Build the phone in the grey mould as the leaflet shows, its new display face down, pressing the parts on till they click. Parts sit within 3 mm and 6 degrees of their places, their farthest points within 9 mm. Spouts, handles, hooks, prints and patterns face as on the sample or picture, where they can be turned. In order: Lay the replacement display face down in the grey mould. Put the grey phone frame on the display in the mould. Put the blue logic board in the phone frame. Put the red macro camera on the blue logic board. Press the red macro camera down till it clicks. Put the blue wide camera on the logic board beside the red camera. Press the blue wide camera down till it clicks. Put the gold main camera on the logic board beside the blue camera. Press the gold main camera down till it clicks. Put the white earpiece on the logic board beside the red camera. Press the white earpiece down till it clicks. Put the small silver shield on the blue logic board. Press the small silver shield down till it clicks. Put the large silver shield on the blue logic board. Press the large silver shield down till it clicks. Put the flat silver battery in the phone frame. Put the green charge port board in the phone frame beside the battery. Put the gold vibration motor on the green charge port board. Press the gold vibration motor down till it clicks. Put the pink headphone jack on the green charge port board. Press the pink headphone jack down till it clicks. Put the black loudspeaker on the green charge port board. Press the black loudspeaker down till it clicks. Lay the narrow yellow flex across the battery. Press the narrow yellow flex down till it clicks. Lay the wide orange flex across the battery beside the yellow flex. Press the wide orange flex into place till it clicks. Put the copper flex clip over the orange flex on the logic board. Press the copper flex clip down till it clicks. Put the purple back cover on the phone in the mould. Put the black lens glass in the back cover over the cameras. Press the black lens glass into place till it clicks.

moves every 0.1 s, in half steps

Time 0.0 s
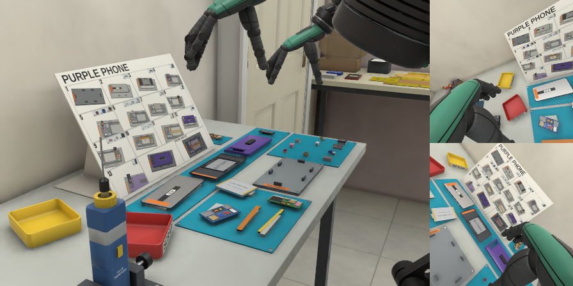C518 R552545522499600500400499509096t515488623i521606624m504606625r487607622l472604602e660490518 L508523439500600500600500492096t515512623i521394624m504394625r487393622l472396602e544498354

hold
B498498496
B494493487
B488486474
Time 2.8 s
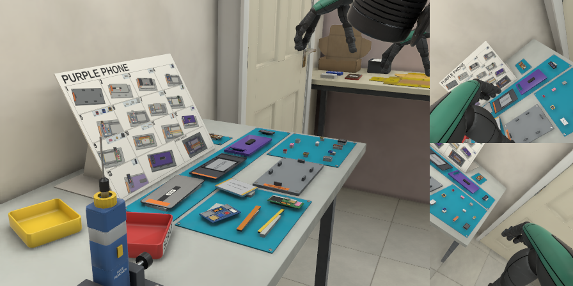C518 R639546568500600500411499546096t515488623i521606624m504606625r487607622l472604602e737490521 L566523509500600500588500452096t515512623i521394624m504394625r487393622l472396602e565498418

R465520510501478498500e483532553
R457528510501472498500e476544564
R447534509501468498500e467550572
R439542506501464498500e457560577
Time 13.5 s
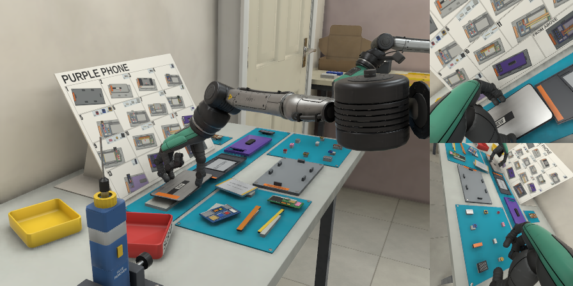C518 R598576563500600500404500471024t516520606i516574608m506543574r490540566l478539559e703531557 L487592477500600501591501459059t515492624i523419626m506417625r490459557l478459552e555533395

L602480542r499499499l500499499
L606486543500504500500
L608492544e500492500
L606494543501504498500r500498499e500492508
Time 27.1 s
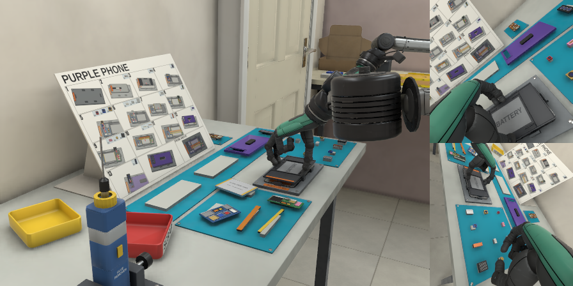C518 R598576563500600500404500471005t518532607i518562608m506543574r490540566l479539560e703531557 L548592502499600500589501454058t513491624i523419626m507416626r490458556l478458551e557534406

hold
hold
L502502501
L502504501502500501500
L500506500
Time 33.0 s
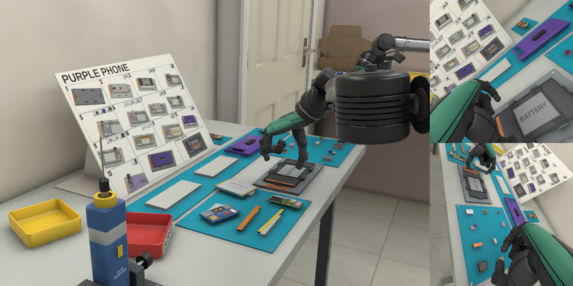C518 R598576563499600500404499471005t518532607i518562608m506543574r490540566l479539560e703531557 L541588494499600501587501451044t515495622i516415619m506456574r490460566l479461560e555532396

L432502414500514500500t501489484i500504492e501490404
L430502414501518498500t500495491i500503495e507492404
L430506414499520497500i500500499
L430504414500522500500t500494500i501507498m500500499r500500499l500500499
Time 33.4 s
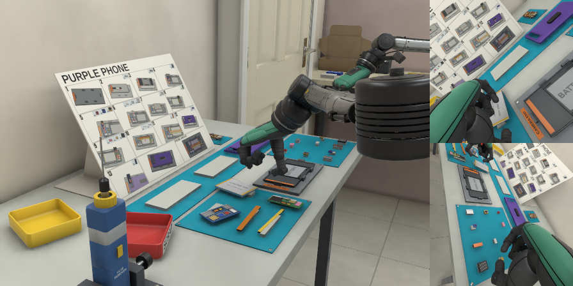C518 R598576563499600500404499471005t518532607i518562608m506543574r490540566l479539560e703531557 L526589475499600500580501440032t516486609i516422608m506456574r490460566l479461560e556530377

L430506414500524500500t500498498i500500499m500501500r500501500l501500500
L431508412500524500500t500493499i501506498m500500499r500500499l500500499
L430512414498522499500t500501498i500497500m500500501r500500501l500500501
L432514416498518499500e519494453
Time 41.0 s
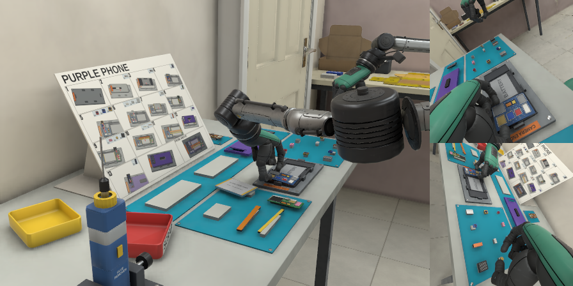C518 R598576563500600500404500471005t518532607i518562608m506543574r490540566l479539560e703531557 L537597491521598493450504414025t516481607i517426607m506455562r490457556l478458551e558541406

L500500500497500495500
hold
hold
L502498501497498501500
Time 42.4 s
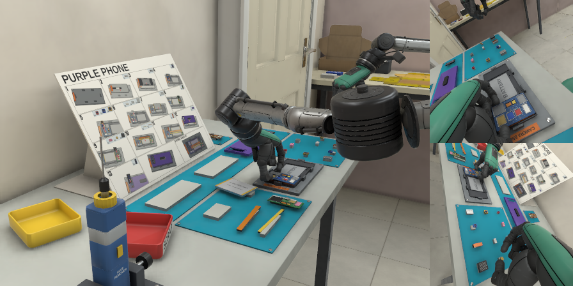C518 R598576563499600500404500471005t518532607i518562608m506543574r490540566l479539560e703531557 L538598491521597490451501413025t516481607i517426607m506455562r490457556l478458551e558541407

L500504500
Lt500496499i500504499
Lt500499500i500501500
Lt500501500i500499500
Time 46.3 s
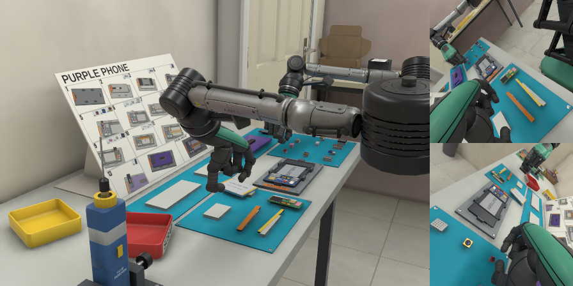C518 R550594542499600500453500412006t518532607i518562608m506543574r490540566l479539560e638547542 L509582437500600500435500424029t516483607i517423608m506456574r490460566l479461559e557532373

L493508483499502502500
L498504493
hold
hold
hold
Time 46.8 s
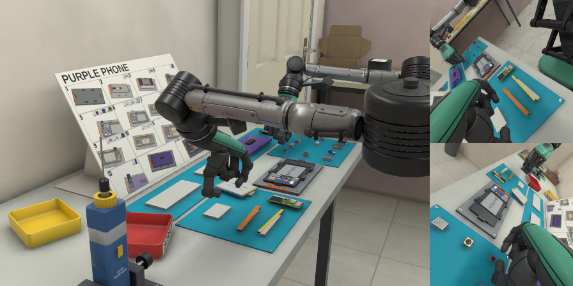C518 R550594542499600501454500411006t518532607i518562608m506543574r490540566l479539560e638547542 L508583435499600500434500425029t516483607i517423608m506456574r490460566l479461559e557532372

R500510500500502500500
R501520498498504499500
R503524497
R503518499
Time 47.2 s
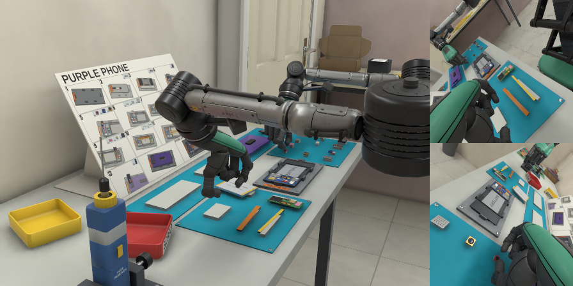C518 R551598542500600500452500412006t518532607i518562608m506543574r490540566l479539560e638549542 L508583435499600500434500425029t516483607i517423608m506456574r490460566l479461559e557532372

R500514500
R500510500
R501506498
hold
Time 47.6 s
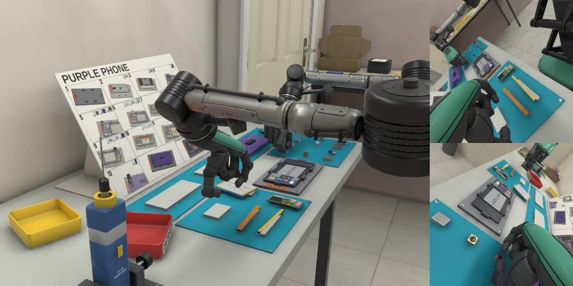C518 R551600542500600500452500412006t518532607i518562608m506543574r490540566l479539560e638549541 L508583435499600500434500425029t516483607i517423608m506456574r490460566l479461559e557532373

hold
R500500500t500503500i500497500
Rt500505500i500495500
hold
Ri501495500
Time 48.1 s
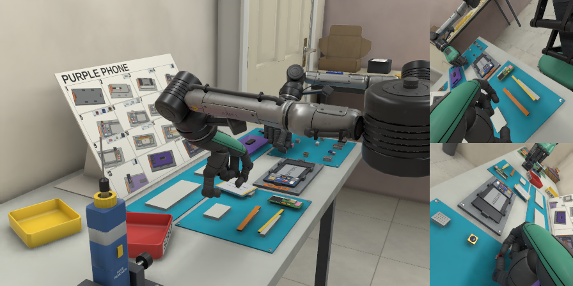C518 R551600542500600500452500412000t518536607i518558608m506543574r490540566l479539560e638549541 L508583435499600500434500425029t516483607i517423608m506456574r490460566l479461559e557532373

Ri501495500
Rt500499500i500499500
Rt500499498i500499498m500500499r500500499l500500499
Rt500500498m500500497r500500497l500500497
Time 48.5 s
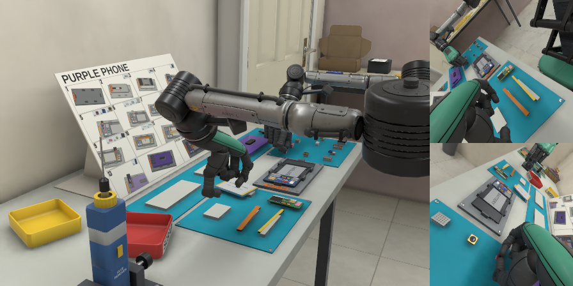C518 R551600542500600500452500412000t518536606i519556608m506543574r490540566l479539560e638549541 L508583435499600500434500425029t516483607i517423608m506456574r490460566l479461559e557532373

Rt500502499i500497499
Rm500500497r500500497l501500497
Rm500500497r500501498l501501498
Rr500501498
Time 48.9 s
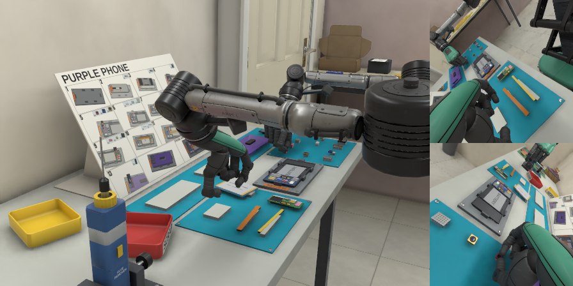C518 R551600542500600500452500412000t517535606i519555608m506543570r490541562l479540556e638549541 L508583435499600500434500425029t516483607i517423608m506456574r490460566l479461559e557532373

Rr500501498l500501499
hold
R499494496
R500484487
R496474465500502500500
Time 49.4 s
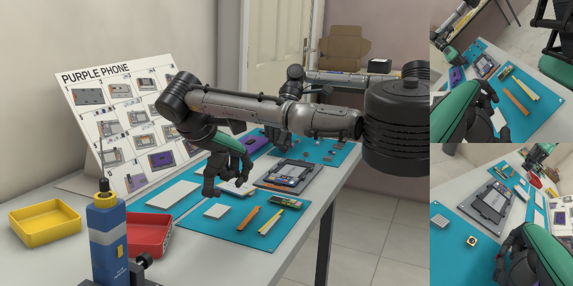C518 R550598541500600500452500412000t517535606i519555608m506543569r490541561l479540555e639549541 L508583435499600500434500425029t516483607i517423608m506456574r490460566l479461559e557532373

R492472439e506498506
R486474416
R482478402
R483488394
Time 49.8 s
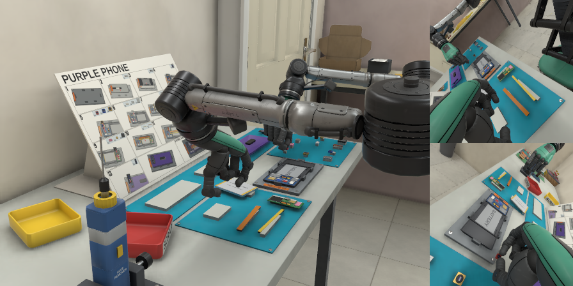C518 R548593526500600500451500413000t517535606i519555608m506543569r490541561l479540555e639550541 L508583435499600500434500425029t516483607i517423608m506456574r490460566l479461559e557532373

R483492392
R483496394
R483500399
R485502405
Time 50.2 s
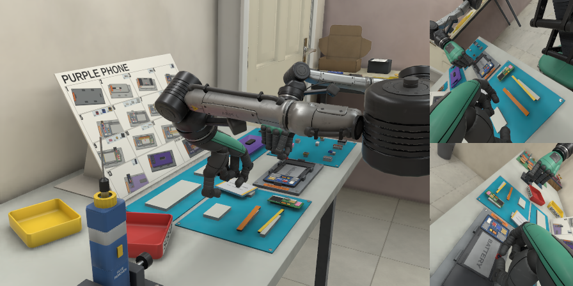C518 R544593505500600500451500413000t517535606i519555608m506543569r490541561l479540555e635552537 L508583435499600500434500425029t516483607i517423608m506456574r490460566l479461559e557532373

R486504416500502500500e477502478
R488508429
R492508445
R494510458
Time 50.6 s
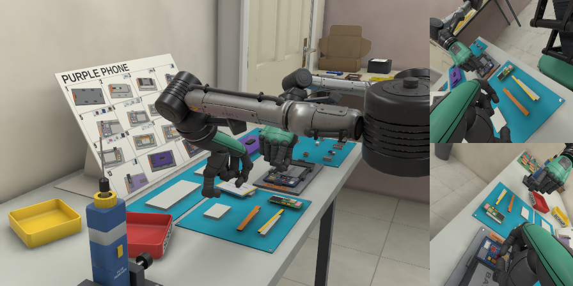C518 R542594490500600500451500413000t517535606i519555608m506543569r490541561l479540555e631553532 L508583435499600500434500425029t516483607i517423608m506456574r490460566l479461559e557532373

R498512474
R498510485
hold
R500500500
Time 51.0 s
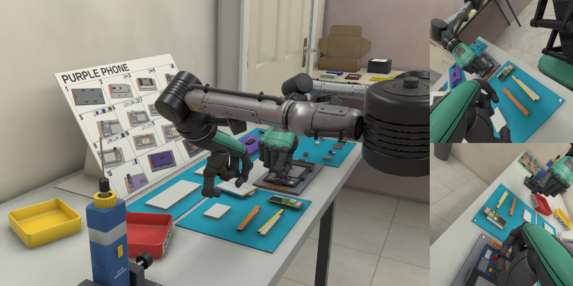C518 R541596486500600500451500413000t517535606i519555608m506543569r490541561l479540555e631554531 L508583435499600500434500425029t516483607i517423608m506456574r490460566l479461559e557532373

hold
hold
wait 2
R500504500
R500506500500498500500
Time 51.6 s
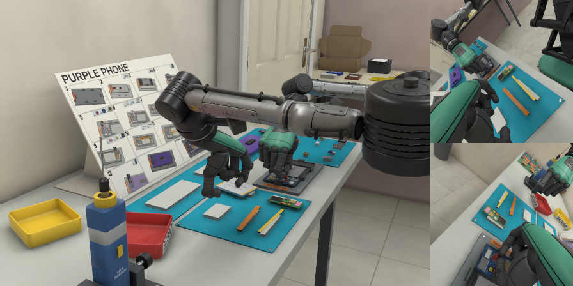C518 R541597486500600500451500413000t517535606i519555608m506543569r490541561l479540555e631554531 L508583435499600500434500425029t516483607i517423608m506456574r490460566l479461559e557532373

R498508499
R498504499501498498500
R500502500
hold
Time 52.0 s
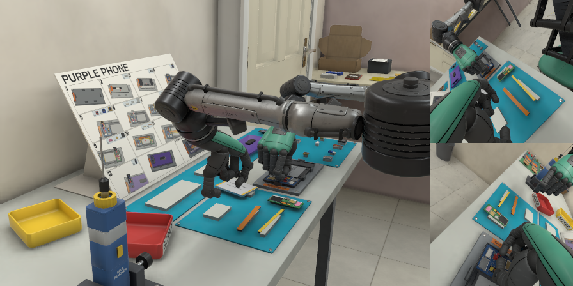C518 R541597486501600500452500412000t517535606i519555608m506543569r490541561l479540555e630554530 L508583435499600500434500425029t516483607i517423608m506456574r490460566l479461559e557532373

hold
hold
R501502498497498501500
R501504498
R501504498
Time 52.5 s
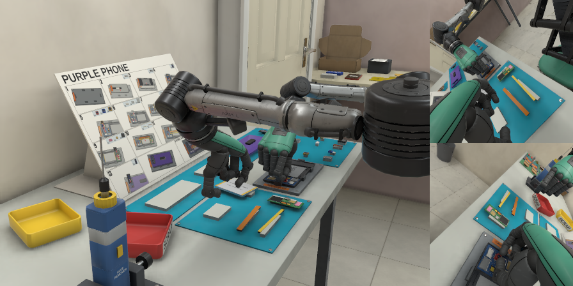C518 R541598486500600499453499412000t517535606i519555608m506543569r490541561l479540555e630555530 L508583435499600500434500425029t516483607i517423608m506456574r490460566l479461559e557532373

R500504500
hold
hold
Rt500501500i500499500
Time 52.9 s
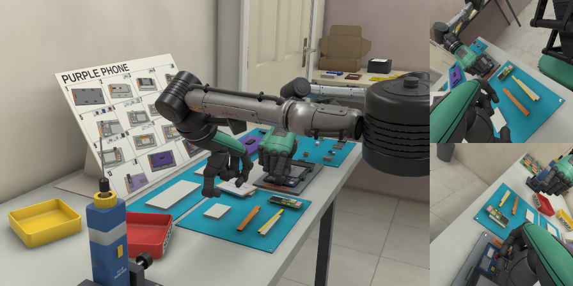C518 R541598486500600499453499412000t517535606i519555608m506543569r490541561l479540555e630555530 L508583435499600500434500425029t516483607i517423608m506456574r490460566l479461559e557532373

Rt500499500i500501500
Rt500498500i500502500
Rt500497500i500503500
Rt500497500i499505500m500500501r500500501l500500501
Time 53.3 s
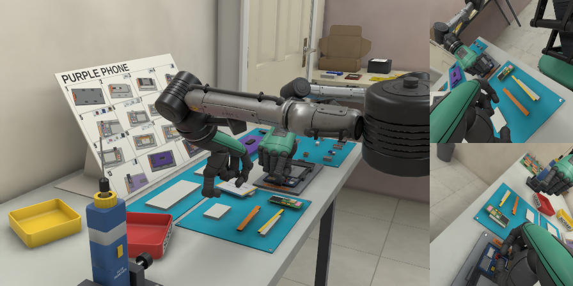C518 R541599486500600499453499412002t517533606i519557608m506543569r490541561l479540555e630555530 L508583435499600500434500425029t516483607i517423608m506456574r490460566l479461559e557532373

Rt500499500m500500502r500500502l500500502
Rr500499503
Ri500502500m500500502r500500502l500500502
Rm500500502r500500502
Rm500500502r500500501l500499501
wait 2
R501496498i499501501
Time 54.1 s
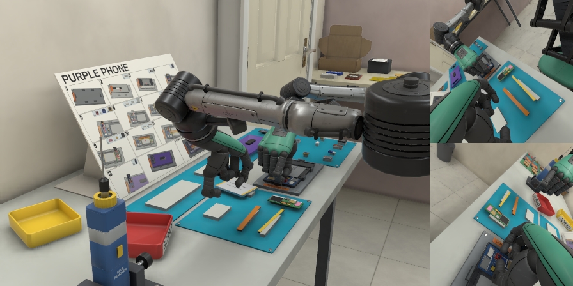C518 R541599486500600499453499412004t517533606i518560607m506543573r490541564l478539558e630555530 L508583435499600500434500425029t516483607i517423608m506456574r490460566l479461559e557532373

R501492498t500497500i499505501
R501490498t500495500i499506501m500500501r500500501l501500501
R501492498t500496500i499504500
R499496491497500503500
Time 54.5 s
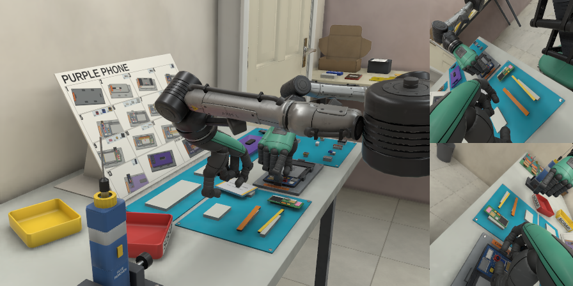C518 R541597486500600499453499412011t517529606i517566608m506543573r490540565l479539559e630555530 L508583435499600500434500425029t516483607i517423608m506456574r490460566l479461559e557532373

R495498484496502505500i500500499r500500501
R496498480496502505500m500500501
R495498482496502505500
R497502489
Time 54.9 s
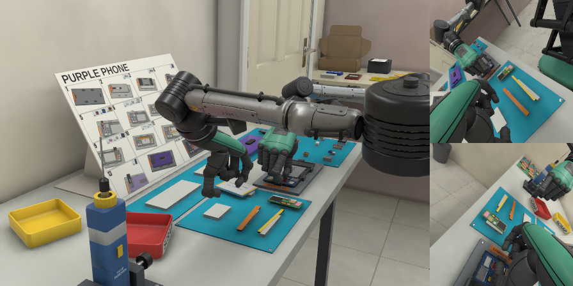C518 R540597483497600497452496412011t517529606i517566607m506543574r490540566l479539559e630556529 L508583435499600500434500425029t516483607i517423608m506456574r490460566l479461559e557532373

R499506496
R500508500
R500510500
R500516500
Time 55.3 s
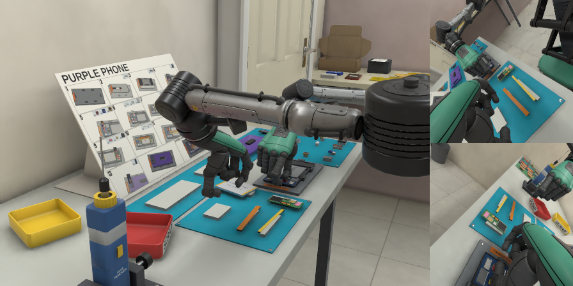C518 R540598482496600496451495413010t517529605i517566607m506543574r490540566l479539559e631557529 L508583435499600500434500425029t516483607i517423608m506456574r490460566l479461559e557532373

R500524500
R502530501
R502534501t500498503
R500534500t501497505
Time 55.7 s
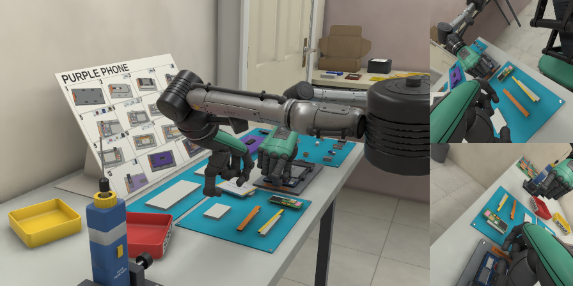C518 R540599482495600496451494413008t516531602i517566607m506543574r490540566l479539559e631557528 L509582435499600500434500425029t516483607i517423608m506456574r490460566l479461559e557532373

Rt501495506
Rt501494507
R502528501t502493508
R501514503t502493509
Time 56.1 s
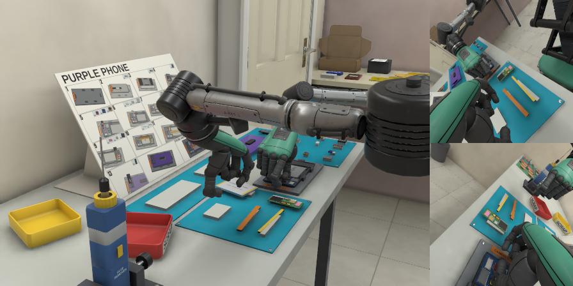C518 R540599481496600497451495413008t517531602i517566607m506543574r490540566l479539559e630557528 L509582435499600500434500425029t516483607i517423608m506456574r490460566l479461559e557532373

R503498503t502492509
R503486505500500500500t502491508
R506478508503500499500
R511478518505500497500t501493503
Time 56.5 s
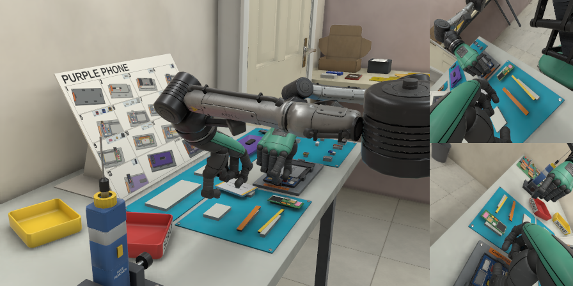C518 R540597482497600498451497413015t519525611i517566607m506543574r490540566l479539559e630556529 L508583435499600500434500425029t516483607i517423608m506456574r490460566l479461559e557532372

R514482521505500497500t500501498
R510490516t499504496
R504496508t499505496
hold
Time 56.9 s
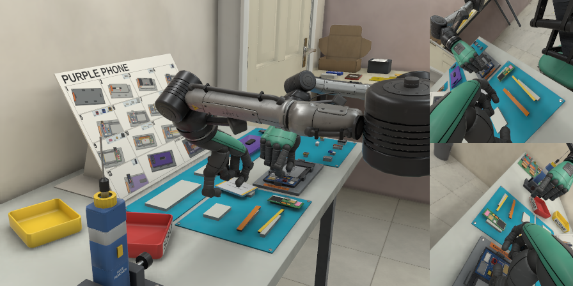C518 R542594485498600500451499413013t518527607i517566607m506543574r490540566l479539559e631555531 L508583435499600500434500425029t516483607i517423608m506456574r490460566l479461559e557532373

R500500500
Rt500501499
Lt500500501i499498502m500500501
Lt502504508i500492510m499499512
Lt502514515i502482516m499489533
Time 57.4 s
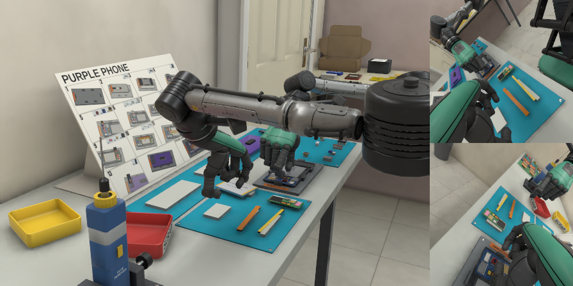C518 R542594485498600500451499413011t518528606i517566607m506543574r490540566l479539559e631555531 L508583435499600500434500425034t517486612i516418615m506456581r490460566l479461559e557532373

Lt500523515i506476514m499459547
Lt500523508m501445537
Lt499514502i502490500
Lt498507499i503497499m501471502
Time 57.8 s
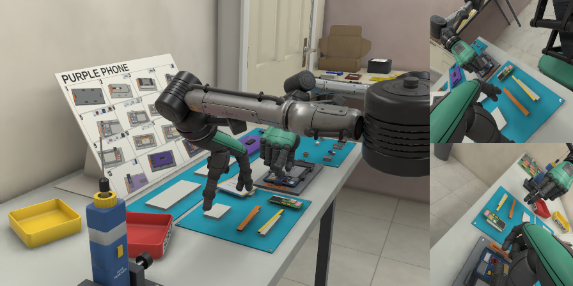C518 R542594485498600500451499413011t518528606i517566607m506543574r490540566l479539559e631555531 L508583435499600500434500425096t517510624i521395625m506403625r490460566l479461559e557532373

Lm501487500
Lm500493500
Li501500500
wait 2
R509492511t500503500i501497500e508492515 Lt500491501i500508501m500505500
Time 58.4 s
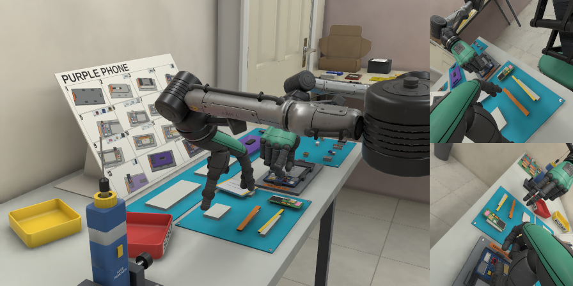C518 R542594485498600500451499413011t518528606i517566607m506543574r490540566l479539559e631555531 L508583435499600500434500425096t515512623i524394624m506393625r490460566l479461559e557532373

R520484525t500508497i501493497m500501499r500500499 Lt500485501i500514501m500510500
R537480551500502500500t500501500i500498500m500501500r499500500 Lt500485501i500515501m500512500
R552484568t500505498i500494498m500500499r500500499 Lt500487500i500512500m500512500
R563488587501502498500t502514494i503486494m500500497r500500497l500500498 Lt500494500i500505500m500512500
